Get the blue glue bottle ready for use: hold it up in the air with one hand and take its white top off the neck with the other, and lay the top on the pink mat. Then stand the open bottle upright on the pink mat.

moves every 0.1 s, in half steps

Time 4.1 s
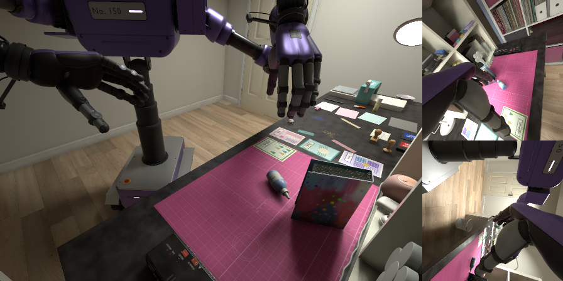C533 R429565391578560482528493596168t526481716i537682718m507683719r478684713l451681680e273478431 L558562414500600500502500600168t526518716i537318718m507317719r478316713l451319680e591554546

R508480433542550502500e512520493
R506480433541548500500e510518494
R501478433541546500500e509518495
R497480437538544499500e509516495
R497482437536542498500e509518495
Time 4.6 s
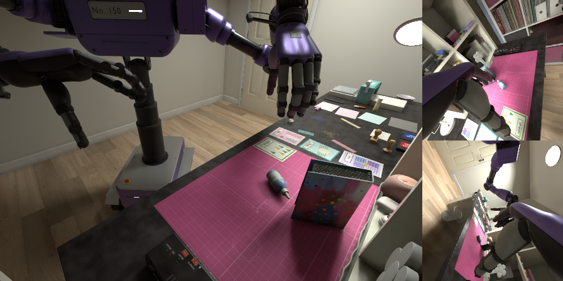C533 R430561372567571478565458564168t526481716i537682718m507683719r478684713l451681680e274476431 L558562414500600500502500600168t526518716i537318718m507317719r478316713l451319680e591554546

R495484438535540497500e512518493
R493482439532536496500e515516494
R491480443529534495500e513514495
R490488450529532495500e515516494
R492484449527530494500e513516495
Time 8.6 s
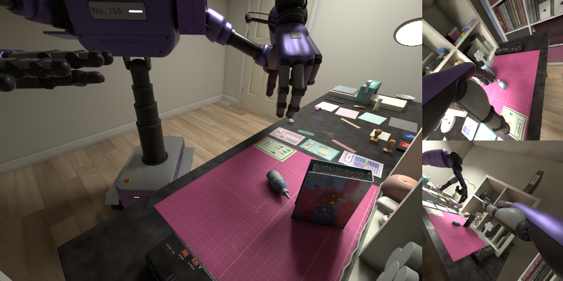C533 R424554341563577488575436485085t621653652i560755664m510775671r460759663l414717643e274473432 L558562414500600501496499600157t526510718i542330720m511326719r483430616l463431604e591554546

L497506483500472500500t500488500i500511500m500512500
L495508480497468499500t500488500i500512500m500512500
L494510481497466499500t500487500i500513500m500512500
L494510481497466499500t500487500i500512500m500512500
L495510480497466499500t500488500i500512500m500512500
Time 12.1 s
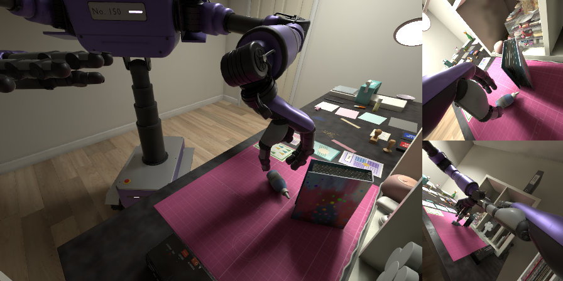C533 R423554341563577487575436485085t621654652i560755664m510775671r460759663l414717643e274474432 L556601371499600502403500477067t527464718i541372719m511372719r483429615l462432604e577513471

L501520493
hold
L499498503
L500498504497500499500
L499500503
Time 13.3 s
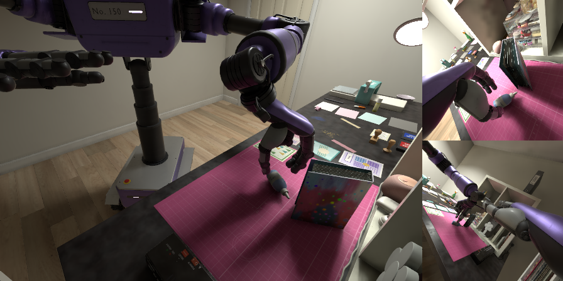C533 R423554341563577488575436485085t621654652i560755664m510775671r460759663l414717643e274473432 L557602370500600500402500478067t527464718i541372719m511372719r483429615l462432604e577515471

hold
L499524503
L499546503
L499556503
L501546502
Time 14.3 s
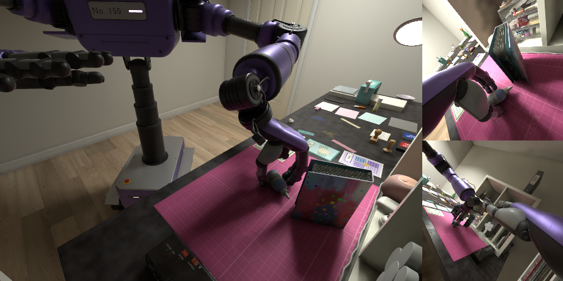C533 R423554341563577488575436485085t621654652i560755664m510775671r460759663l414717643e274473432 L556616370500600500402500478066t526464718i541372719m511372719r483429615l462432604e576519470

hold
Lt500495500i500504500m500504500
Lt500494500i500505500m500505500
Lt500494500i500505500m500505500
Lt500494500i500505500m500505500
Lt500494500i500505500m500505500
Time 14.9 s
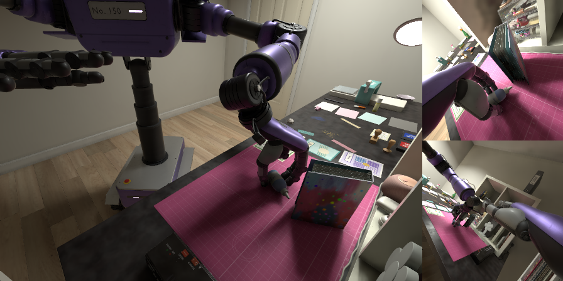C533 R423554341563577488575436485085t621654652i560755664m510775671r460759663l414717643e274473432 L556616370500600500402500478052t526458718i541379719m511379719r483429615l462432604e576519470

Lt500494499i500505500m500505500
Lt500494499i500505500m500505500
Lt500495500i500505500m500505500
Li500505500m500505500
Lt500501500i500505500m500501500
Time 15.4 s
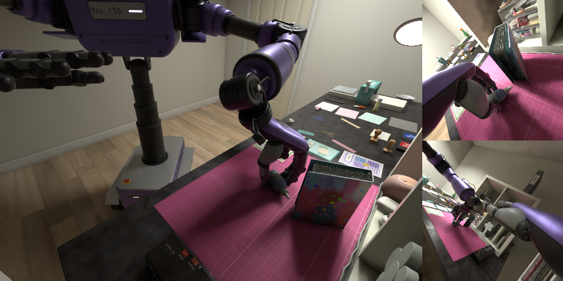C533 R423554341563577488575436485085t621654652i560755664m510775671r460759663l414717643e274473432 L556616370500600500402500478040t527453718i542386720m511386720r483429615l462432604e576519470

Lt500495498i500502499m500502499
Lt501486496i499505498m500506497r500500496l501499496
Lt502476494i499508497m499510496r500500495
Lt502476494i498510497m499510496r500500495l501499496
Lr500500495l501499496
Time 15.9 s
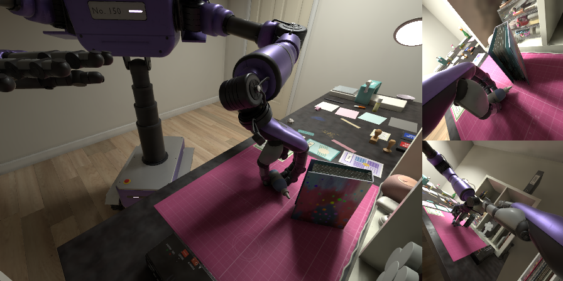C533 R423554341563577488575436485085t621654652i560755664m510775671r460759663l414717643e274473432 L556616370500600500402500478037t527450717i541387719m511387718r483429610l463430599e576519470

Lr500499495l501499496
Lm500510497r500499495l501499496
Lr500499495l500499496
Lr499499495l500499496
L499494503t501478494r499499495l500499496
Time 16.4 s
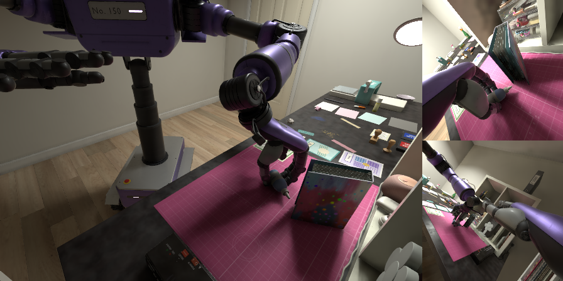C533 R423554341563577488575436485085t621654652i560755664m510775671r460759663l414717643e274473432 L556616370500600500402500478037t527450717i541387719m511387719r483428602l462428592e576519470

L494474506
L484446509498502501500r500498497l500499497
L469418510493504504500
L458402510490508506500e503474498
L446408505483514510500r499498499e507476505
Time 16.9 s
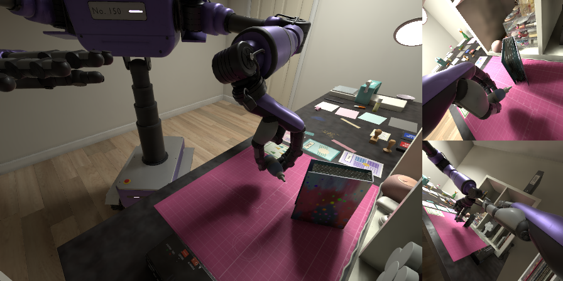C533 R423554341563577488576436485085t621654652i560755664m510775671r460759663l414717643e274473432 L549598371498600492402496483037t527450717i541387719m511387719r483427598l462427589e579514474

L440420499477518513500e513482515
L439438498474520515500e518486524
L441450497473520517500
L444462495473520517500
L448470493473520517500
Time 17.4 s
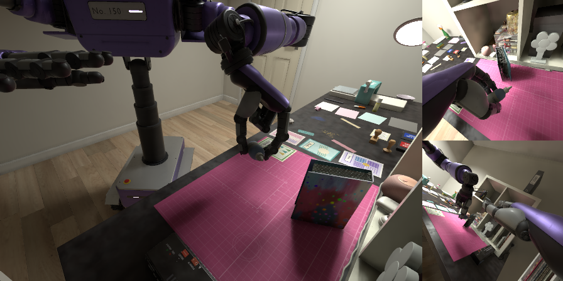C533 R423554341563577488576436485085t621654652i560755664m510775671r460759663l414717643e274473432 L532584368483593469402483504037t526450717i541387719m511387719r482425598l461427589e587510485

L448474490473520517500
L448476490471520518500
L449480492470520517500
L451482491470520517500
L451482491470522517500
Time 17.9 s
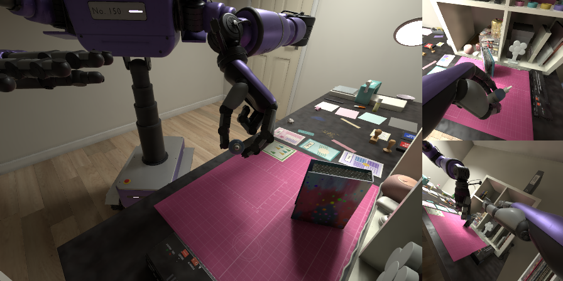C533 R423554341563577488576436485085t621654652i560755664m510775671r460759663l414717643e274473432 L517578363464579451407475528037t526450717i541387719m511387719r482425598l461427589e593511498

L450482489470522517500
L450484489469520518500
L449484487469520518500e507508521
L449484487470520517500e506508515
L447484486470520517500
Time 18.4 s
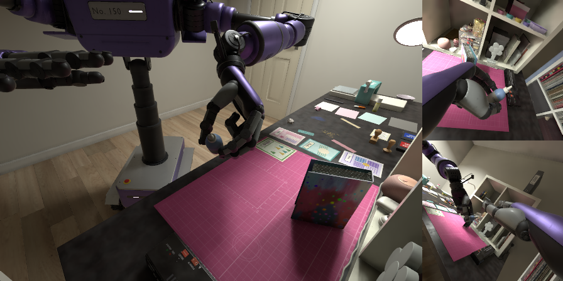C533 R423554341563577488576436485085t621654652i560755664m510775671r460759663l414717643e274473432 L502573358444558442419474552037t526450717i541387719m511387719r482425598l461427589e597511508

L447486486469520515500
L444486486469520515500
L443486484470518517500
L442486482470518517500
R506502503 L451490486476514514500
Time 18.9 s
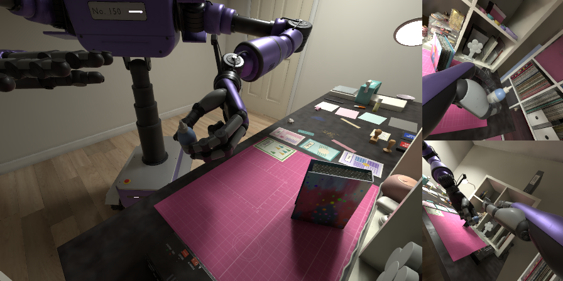C533 R423554341563577487575436485085t621654652i560755664m510775671r460759663l414717643e274473432 L485568352426534442434482573037t526450717i541387719m511387719r482425598l461427589e597517510

R515504503 L460492490481510511500
R521506504 L465492490484508509500
R519504505 L463494491486508508500e478554469
R518508504e527540487 L467494491486508508500e476570477
R518508504e524544486 L468494493488508507500e473578481
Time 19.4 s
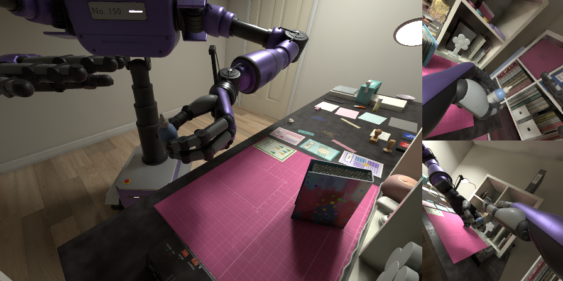C533 R429556342562577488576437485085t621654652i560755664m510775671r460759663l414717643e277476430 L475565349419521446443488581037t526450717i541387719m511387719r482425598l461427589e594528507

R521510504 L472496491488506507500e470582483
R523506503 L472494491489504509500e465586483
R525512507 L466492489487506510500e460592481
R532524507 L451492482481510511500e443616477
R537536504 L441492476479512512500e425638476
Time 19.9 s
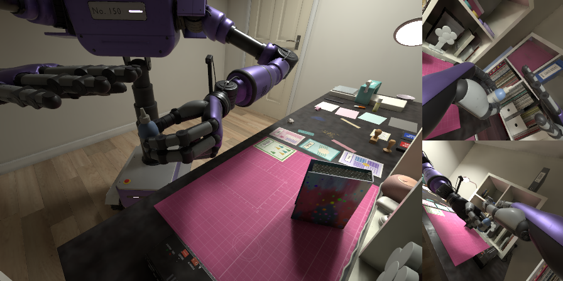C533 R436561342562577488576437485085t621654652i560755664m510775671r460759663l414717643e282480429 L464562345412509453452496588037t526450717i541387719m511387719r482425598l461427589e587547506

R531544503 L450496480481508511500
R525548507 L465492487486504508500
R513540507 L482494496492498507500
R503532505
R499518503
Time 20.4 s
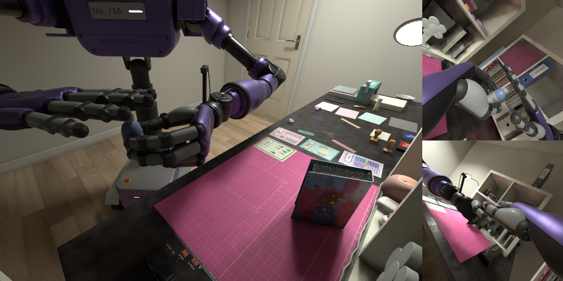C533 R441573343562577488576436485085t621654652i560755664m510775671r460759663l414717643e286490427 L457561342411501455455502589037t526450717i541387719m511387719r482425598l461427589e576566505

hold
hold
hold
hold
hold
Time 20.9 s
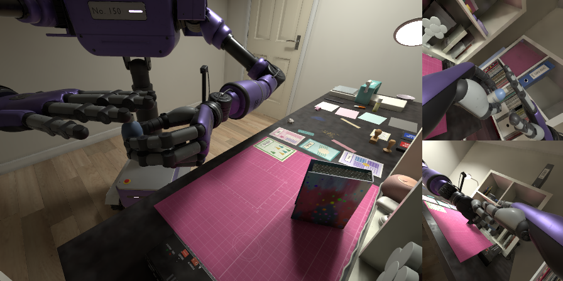C533 R441573343563577488576436485085t621654652i560755664m510775671r460759663l414717643e286491427 L457561342411500455455501589037t526450717i541387719m511387719r482425598l461427589e575567505

R498496505
hold
hold
hold
R499504503
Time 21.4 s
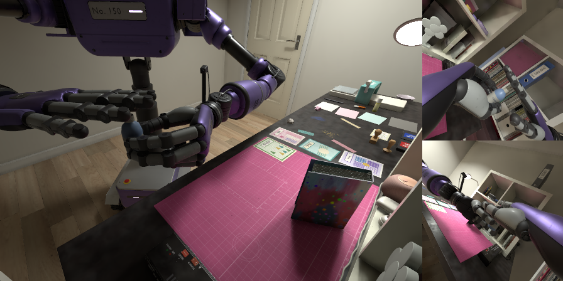C533 R441572343563577488576436485085t621654652i560755664m510775671r460759663l414717643e286491427 L457561342411500455455501589037t526450717i541387719m511387719r482425598l461427589e575567505

R498524505
R498546505
R500552504
R499542503
R499524503i500502497 L500496504500502500500
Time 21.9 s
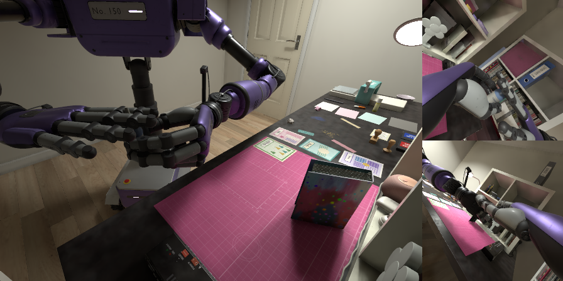C533 R441583343563577488575436485085t621654652i561755663m509775671r460759663l414717643e287499427 L457561342411500455455501589037t526450717i541387719m511387719r482425598l461427589e575567505

R498516505i499503496
R500508504i499503496m501500500
R499506503i499502497 L501498502
Ri499500500
Rm501500499
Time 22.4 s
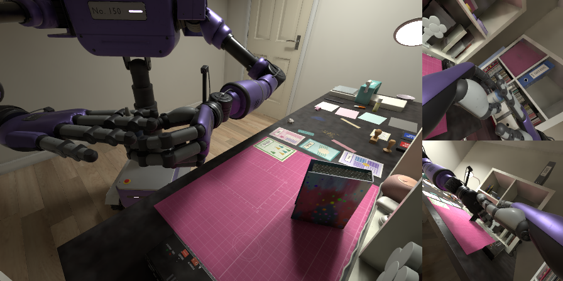C533 R441584343563577488575436485086t621654652i561757660m509775671r460759663l414717643e286501427 L457561342410500456456501590037t525450717i541387719m511386719r482425598l461427589e576567505

Ri499501499m501501498
Rt498504497i498501499m500500499
Rt491512492i494497505m500498503r502499501l501500500
Rt487519486i491497505m499496505r505497504l505500501
Rt491518483i490497504m499495506r507496505l511500503
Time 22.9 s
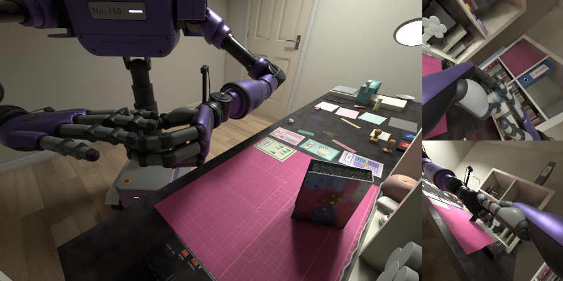C533 R441584343563577487575436486068t611670639i557755664m507772673r464757666l418717644e286501427 L457561342410500455455501590037t526450717i541387719m511386719r482425598l461427589e576567505

Rt488514488i495499502m500496505r507496505l513499504
Rt487509495i494497505m501497504l510498504
Rt490505498i493495506m502497504
Ri492494507m503497504 Lt502479495m499511496r500499500l500500501
Ri491495505 Lt502484497i500508498m499509497r501499500l499500500
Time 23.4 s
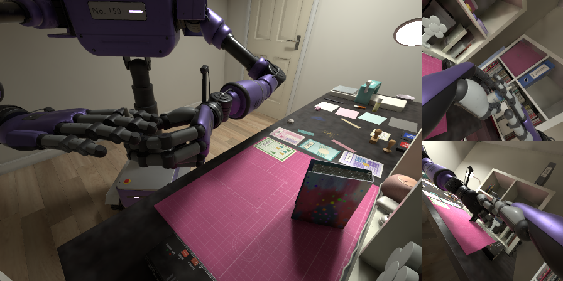C533 R441584343563576487575436486052t597682630i553751669m505769678r469754670l430715649e286501427 L457561342410500455455501590037t526450717i541387719m510387719r482425598l461427589e576567505

Ri490497503 Lt501495499i500503499m500503499r501500500
Ri489499502m505498502 Lt500501500i500499500m501499500
Ri488498502 Lt500502499i500498500m501498500
Ri488499502m507498501 Lt501503500i500497500m500497500
Ri488500500m508500500 Lt500504500i500497500m500496500
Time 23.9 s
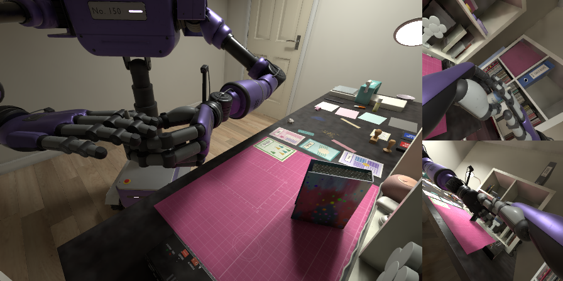C533 R441585343563577487575436486050t597682630i550749671m503766680r469754670l430715649e286501427 L457561342410500456456501590045t526453717i541383719m511382720r483425598l460427589e576566505

Ri488500500m509501499 Lt500512501i500488500m500487500r500501503l500501502
Ri488500500m510501500 Li500486500m500486499r500504511l502503509
Ri488501499m512500500 Lt501508500i500488500r500502508l501502506
Ri488502498m513500500 Li500498500m500499500r500501504l502502509
Ri487502497 Lm500503500r500501504l501502507
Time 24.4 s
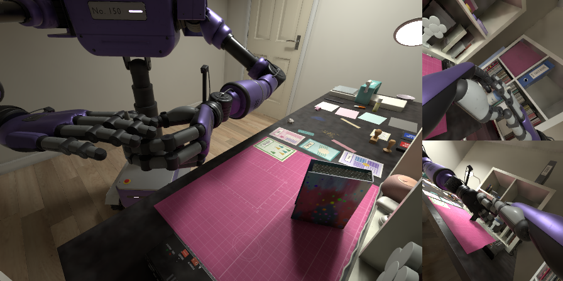C533 R441585343562577488576436485051t597682630i549750671m503768679r469754670l430715649e287501426 L457561342410500456456501590070t526465717i541369719m511369719r483428607l462431599e576567505

Rm514500499 Li500503500r499501503l502501506
Ri486502497m515500500 Lr499500504l501500503
Rm516500500 Lr499500504l501500502
Rm517499500
Ri485501498 Lr500500503
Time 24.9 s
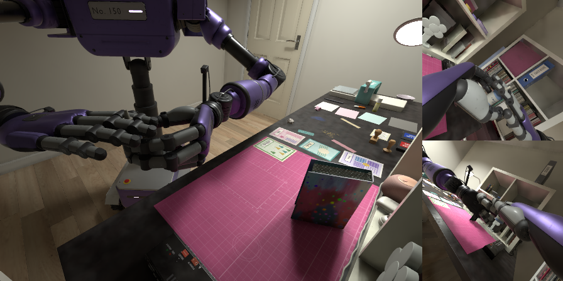C533 R441585343562577488576436485051t597682630i549751669m504768678r469754670l430715649e287500426 L457561342410500456456501590068t526465717i541371719m511371719r482429614l463432604e576567505

Rm518499501 L508502507r500500502e487516493
Ri484501498m518498502 L530510517e489526518
Rm519499501 L551516529e494530538
Ri483501498m520498501 L565520534e495530549
L564522533e494528547
